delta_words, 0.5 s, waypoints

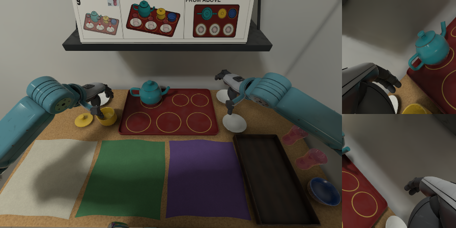R 204 419 420, -5 97 25, -16 -26 95, 96, tips 15 -31 112, 21 124 112, 5 125 113. L -250 429 378, 1 99 14, -13 14 -98, 77, tips 15 -1 124, 21 -93 126, 4 -93 125. Base. Head 0 52. Camera 531, 0 79 61, 100 0 0

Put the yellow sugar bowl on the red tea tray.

R right 0t500500500i500501500m500500500 L left 19 down 14 near 1 tipnear 4 cw 1 open 17t500509500i500492500m500491500 B500500500
